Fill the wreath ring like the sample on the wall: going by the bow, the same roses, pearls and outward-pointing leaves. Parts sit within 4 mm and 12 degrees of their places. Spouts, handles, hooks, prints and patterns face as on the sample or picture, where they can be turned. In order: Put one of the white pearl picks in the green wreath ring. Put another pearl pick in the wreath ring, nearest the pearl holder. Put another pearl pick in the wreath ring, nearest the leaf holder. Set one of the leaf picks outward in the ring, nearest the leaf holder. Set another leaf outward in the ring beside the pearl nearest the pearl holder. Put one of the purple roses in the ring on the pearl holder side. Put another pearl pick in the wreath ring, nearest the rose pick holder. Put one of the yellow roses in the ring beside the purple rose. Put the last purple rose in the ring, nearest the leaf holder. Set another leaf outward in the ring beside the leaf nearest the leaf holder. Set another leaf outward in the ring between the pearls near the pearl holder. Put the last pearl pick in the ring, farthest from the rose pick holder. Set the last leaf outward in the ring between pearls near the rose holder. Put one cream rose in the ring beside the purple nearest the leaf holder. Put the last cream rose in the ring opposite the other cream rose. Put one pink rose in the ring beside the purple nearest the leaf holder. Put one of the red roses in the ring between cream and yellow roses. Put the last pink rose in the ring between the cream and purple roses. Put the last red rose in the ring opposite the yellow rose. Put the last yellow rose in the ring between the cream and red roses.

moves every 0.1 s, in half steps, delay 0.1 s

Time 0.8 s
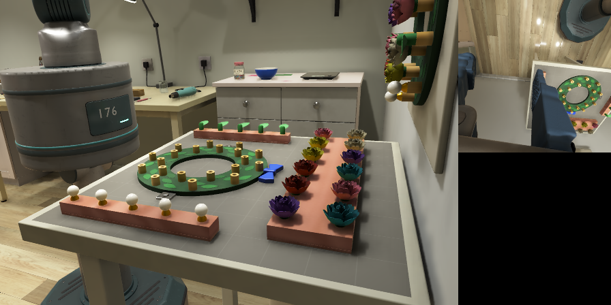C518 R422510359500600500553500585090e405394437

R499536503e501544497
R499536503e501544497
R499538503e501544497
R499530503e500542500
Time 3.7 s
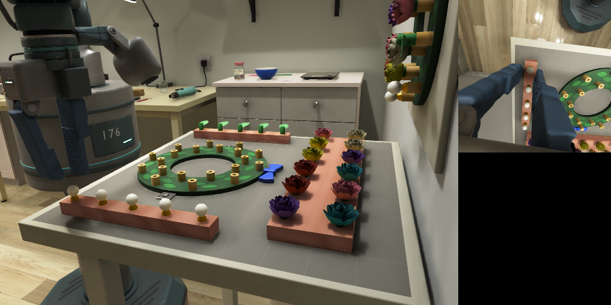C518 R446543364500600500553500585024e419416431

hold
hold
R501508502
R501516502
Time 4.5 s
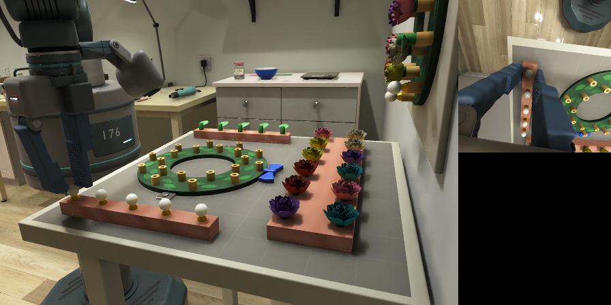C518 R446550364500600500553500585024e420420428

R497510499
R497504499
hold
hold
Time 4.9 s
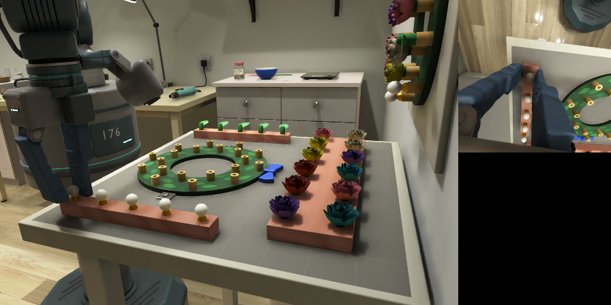C518 R446552363500600500553500585024e420421427

R499498503500500500486
hold
hold
hold
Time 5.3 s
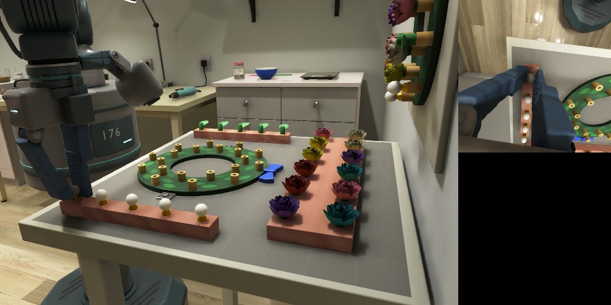C518 R446552363500600500553500585014e420421427

R499496503500500500494
hold
R499496503498500501504
hold
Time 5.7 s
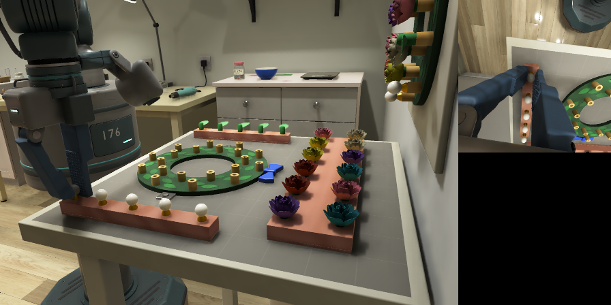C518 R446552364500600500553500585014e420421427

R499498503500500500500
hold
hold
hold
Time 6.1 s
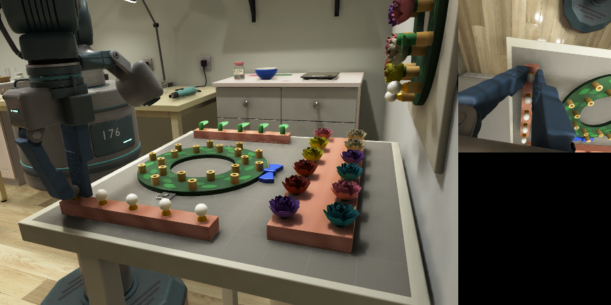C518 R446552364500600500553500585014e420421427

R499484503
R499468503
R503452508
R506448517
R519458542500498500500
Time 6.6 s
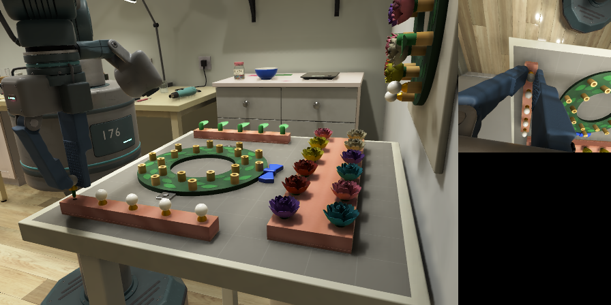C518 R446545364500600500553500585014e419416431

R532472565500496500500
R540484583500494500500
R544492588500494500500
R543500588500494500500
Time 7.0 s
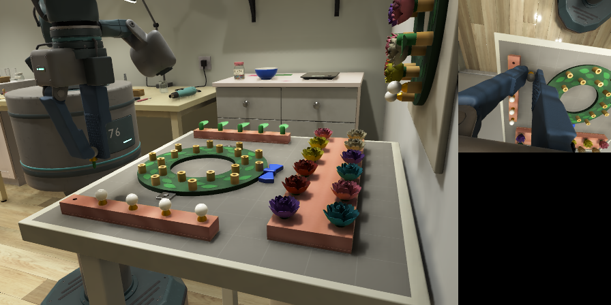C518 R453540378500600499550501586014e422409441

R538506582502494499500
R531512567
R522516549502498499500
R513516529
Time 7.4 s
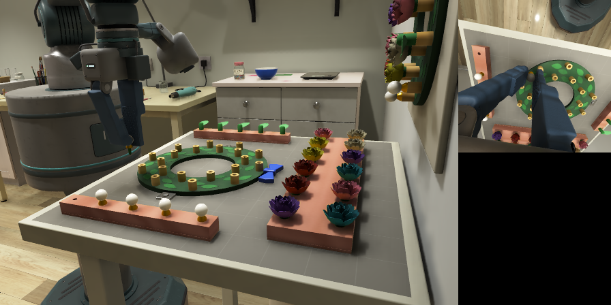C518 R460543393500600500548500588014e426406446

R506512515
hold
hold
hold
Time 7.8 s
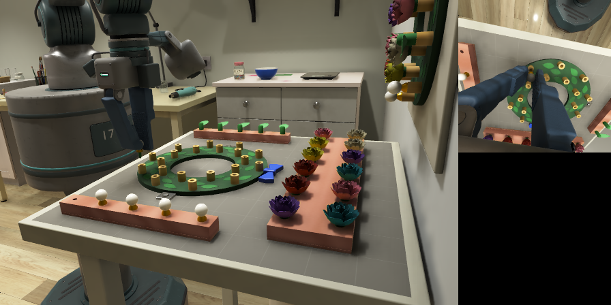C518 R461545395500600500547500588014e427407446

R500506500
R500514500
R500518500
R499516503
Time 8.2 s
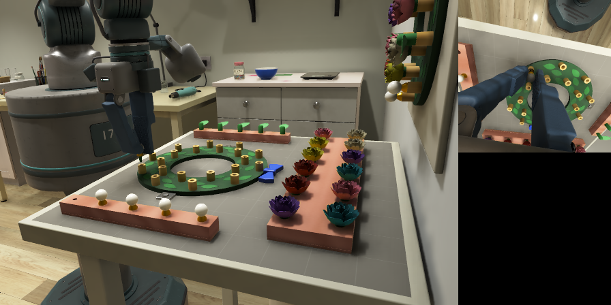C518 R462548395500600500547500588014e428409445

R499516503
R499516503
R499516503
R498516501
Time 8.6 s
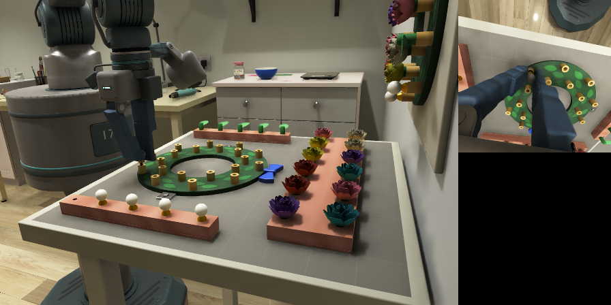C518 R462551395500600500547500588014e429410443

R498508501
R498500501
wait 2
R498498501500498500510
R497498499500498500509
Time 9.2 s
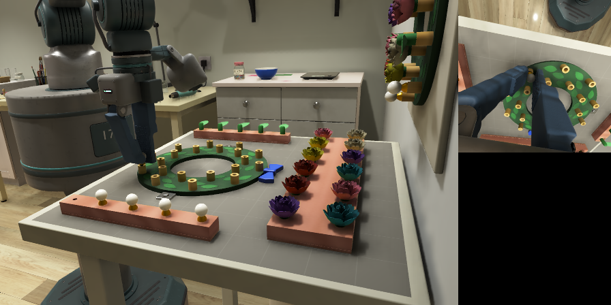C518 R462551396500600500547500588014e430411443

hold
hold
hold
hold
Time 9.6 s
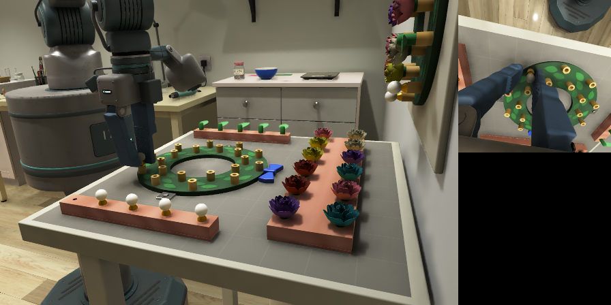C518 R462551395500600500547499588023e429411443

hold
hold
R501480506
R500464504
R499450489
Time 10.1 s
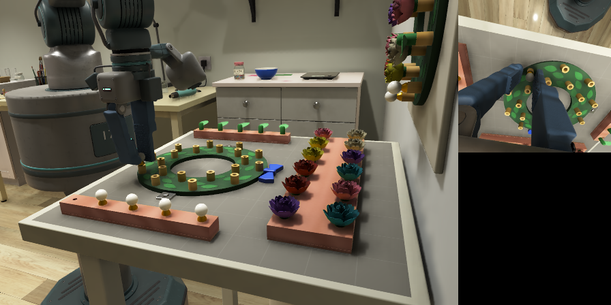C518 R462548395500600500547500588023e428409445

R494450467500498500500
R491464428500494500500
R486484397500490500500
R483498383500490500500
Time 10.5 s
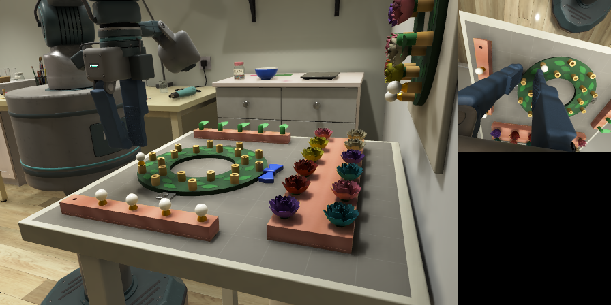C518 R460541382500600500543499590023e425410441

R484502388498492501500
R486506409498492501500
R490510434498494501500
R494510461
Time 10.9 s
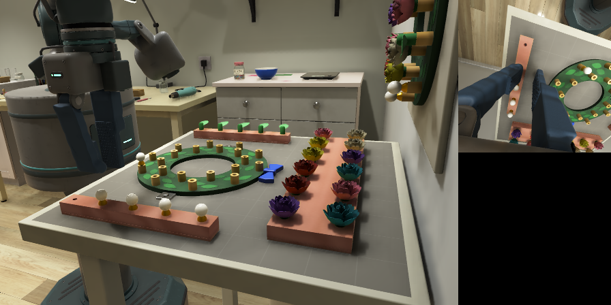C518 R457543362500600501538499592023e424420430

R497506484
R499502498
hold
hold
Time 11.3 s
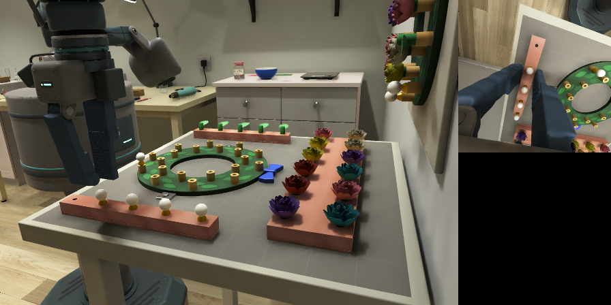C518 R457544360500600500538500593023e425422428

R501504502
R502514504
R502522504
R499526503
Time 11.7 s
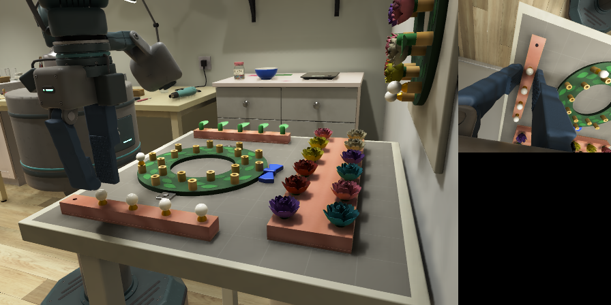C518 R457547360500600500538500592023e425423427

R498522501
R497516499497498499500
R497508499
R498504501500500500500
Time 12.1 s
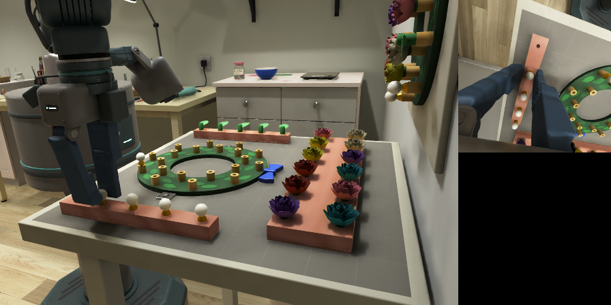C518 R457551359500600499537500593023e426426426

hold
hold
hold
R499496503500500500487
hold
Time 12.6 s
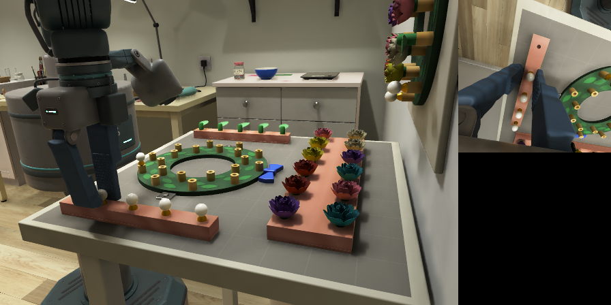C518 R457552359500600500538500593023e426426426

hold
R499498503
R499498503500500500495
hold
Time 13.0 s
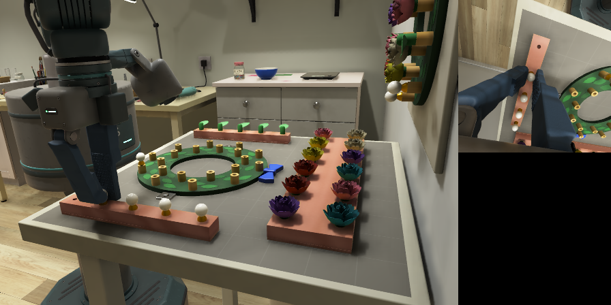C518 R457552359500600500538500593013e426426426

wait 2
R499484503
R502470504
R507452506498494501500
R519448514498486501500
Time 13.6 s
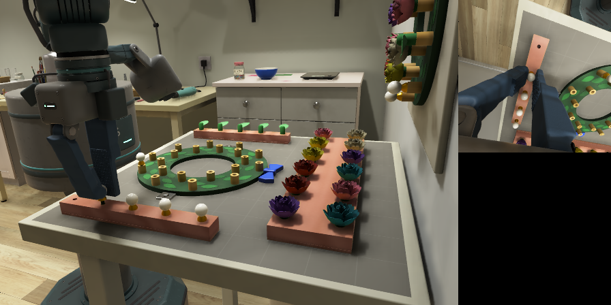C518 R457548359500600500537500593013e425423428

R548454529500470500500
R575470545500452500500
R592488555500440500500
R593502556500440500500
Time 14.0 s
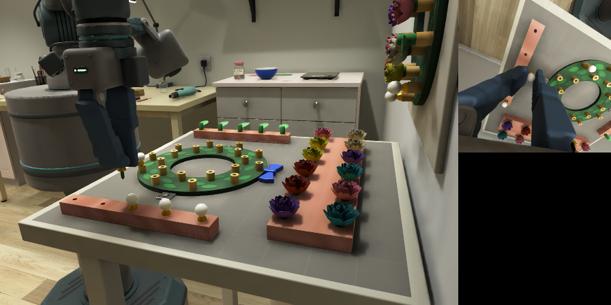C518 R469540366500600499512501599013e431420434

R579512547502450500500
R560516537500462498500
R533514523500476498500
R514510511
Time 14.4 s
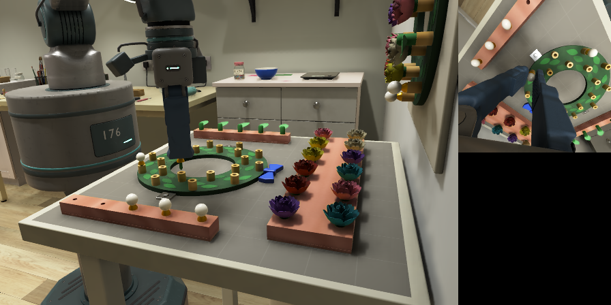C518 R484543374500600500478500598013e438422436

R505504505500496500500
hold
R499498504500500500500
hold
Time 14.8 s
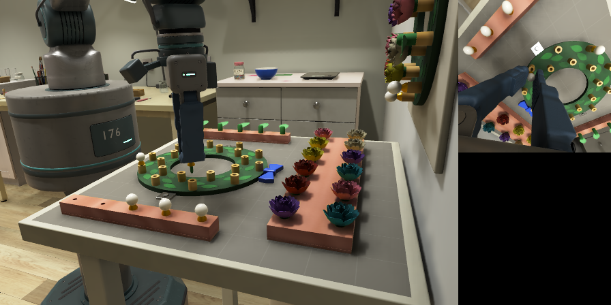C518 R485545375500600500475500597013e439423436

hold
R498506501
R498514501
R498518501
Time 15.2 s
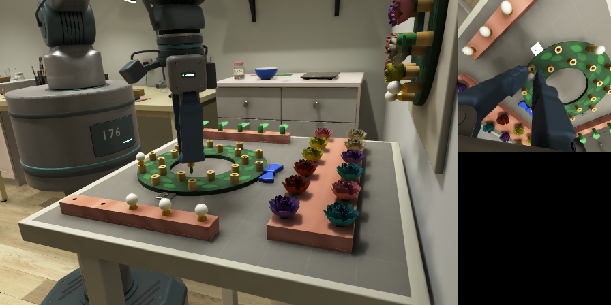C518 R485546375500600500476500597013e439424436

R499516504
R499516504
R500516502
R500518502
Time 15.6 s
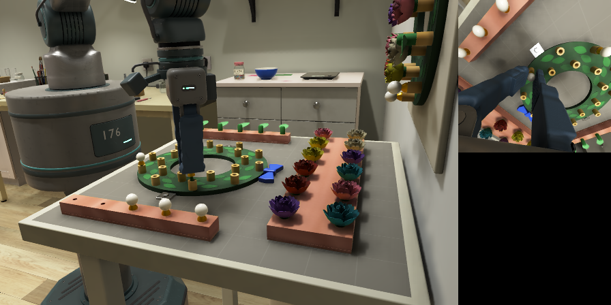C518 R485549375500600500476500597013e440425435

R500520502
R499512504
R497502503
hold
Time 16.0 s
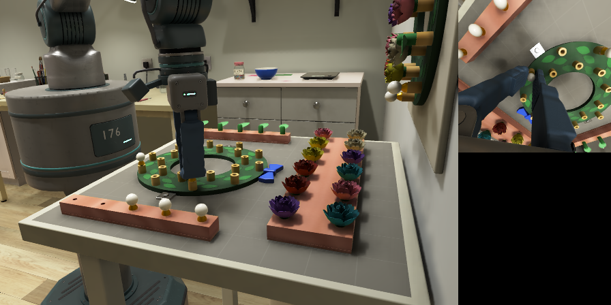C518 R485551375500600500476500597013e440426434

hold
R497500503500500500510
hold
hold
hold
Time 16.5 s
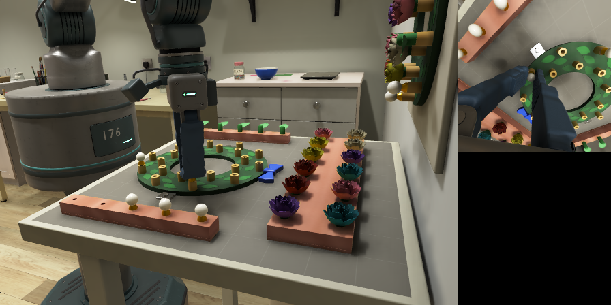C518 R485551375500600500476500597022e440426434

hold
hold
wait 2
R499480506
R499462506
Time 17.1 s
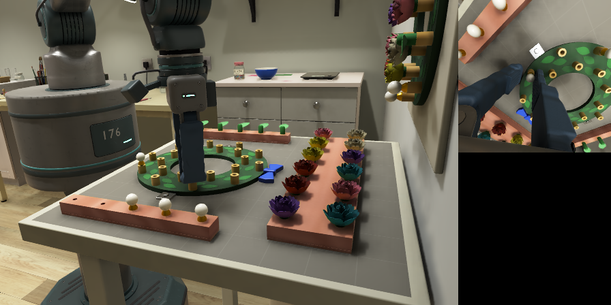C518 R484550375500600500476500597023e440425435

R502450492500496500500
R505450472500488500500
R509466440500476500500
R514484415500466500500
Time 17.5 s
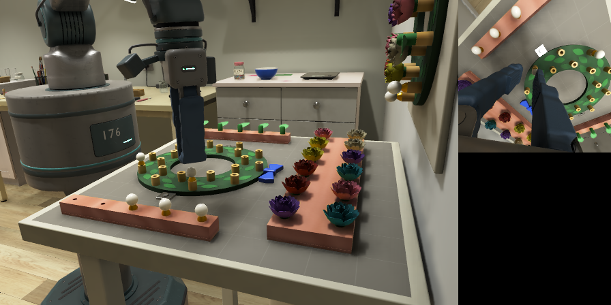C518 R486541369500600500467500594023e439425434

R515498401500460500500
R514504406500462500500
R511506425498470499500
R510510445498478499500
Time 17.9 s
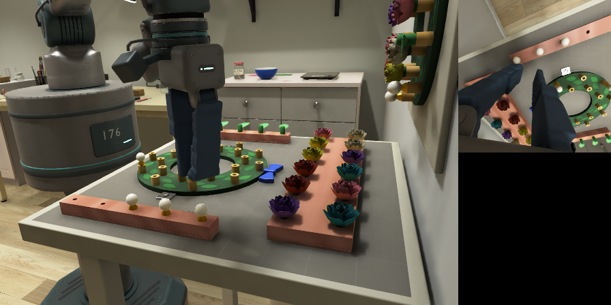C518 R489542350500600501444499583023e440442424

R507508468497486501500
R502508487497494500500
hold
R499498502498500499500
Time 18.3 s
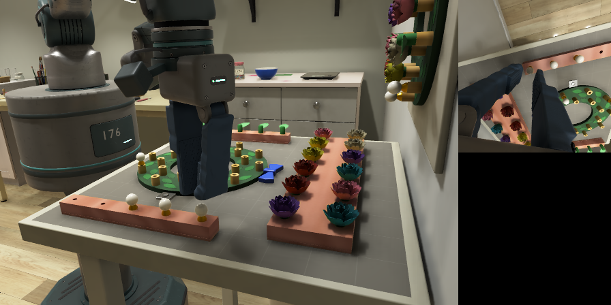C518 R490544345500600501439500579023e441448421

hold
hold
R499506504
R498514506
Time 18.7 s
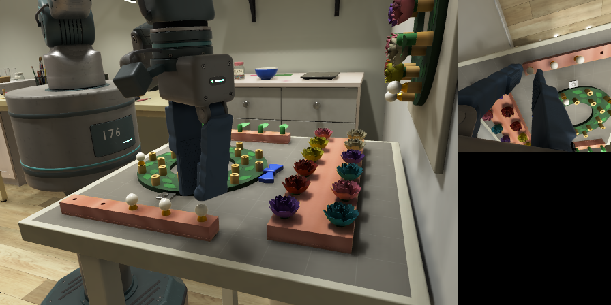C518 R490545345500600500439500579023e441448421

R499522504
R500524503
R502522501
R502516501
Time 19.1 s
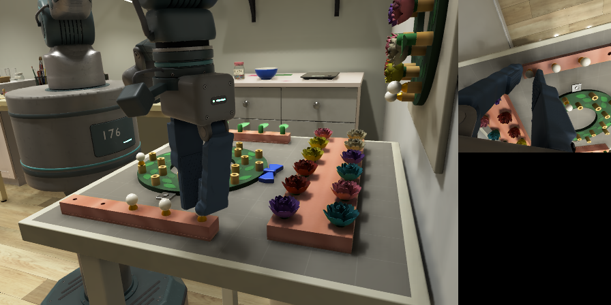C518 R490550345500600500439500579023e442451420

R502508501
R502504501
hold
hold
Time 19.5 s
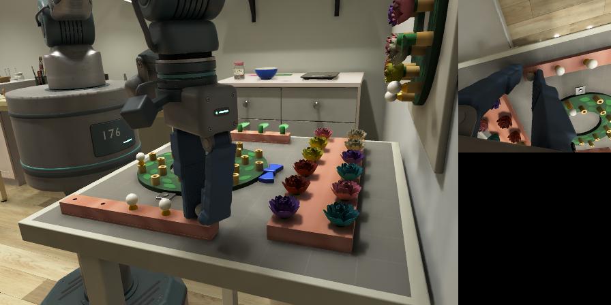C518 R490552345500600500439500579023e442452420

hold
R498496503500500500487
hold
hold
hold
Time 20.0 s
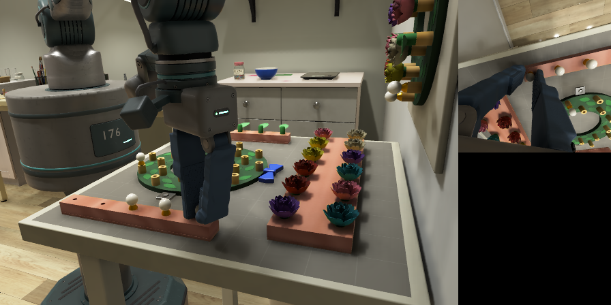C518 R490552345500600500439500579014e442452420

R500498503498500499495
hold
R499496504500500500495
hold
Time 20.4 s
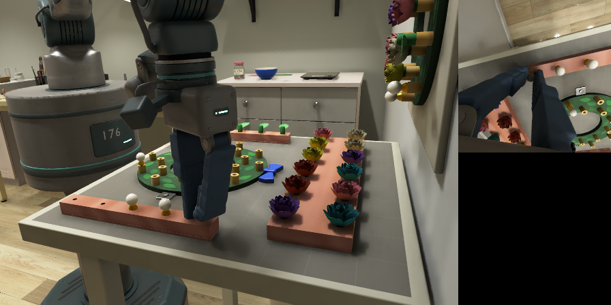C518 R490552345501600500439500579013e442452420

hold
R499498502
hold
hold
R498484503
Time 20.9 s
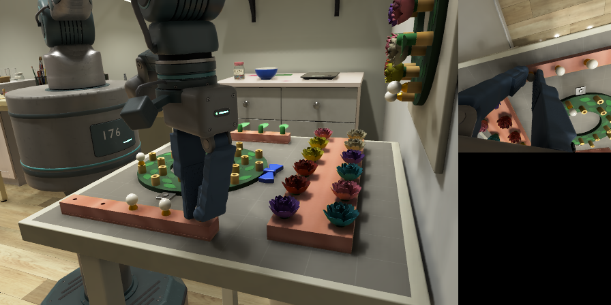C518 R490552345500600500439500579013e442452420

R499470504
R500452510500498500500
R502448524500496500500
R508454552500492500500
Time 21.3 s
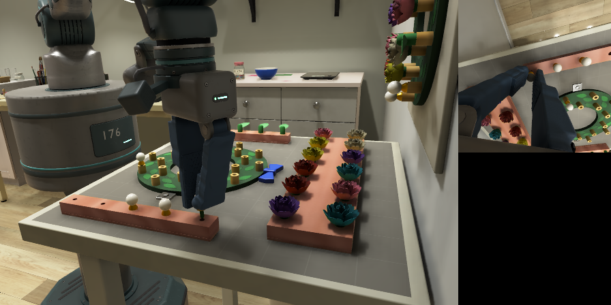C518 R490546346501600500438500578013e441446422

R512470584500488500500
R518484608500484500500
R518492616500482500500
R519496618501482501500
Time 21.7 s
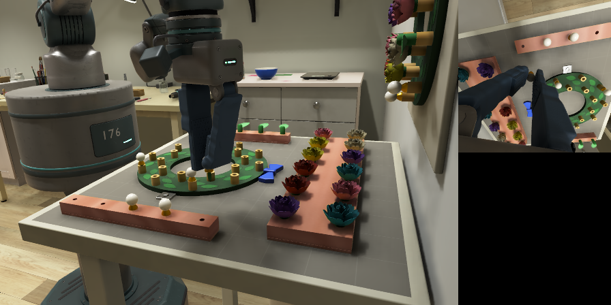C518 R493540363501600499431501572013e442429433

R517496619501482501500
R519496619501482501500
R518496620503482500500
R519498620503482500500
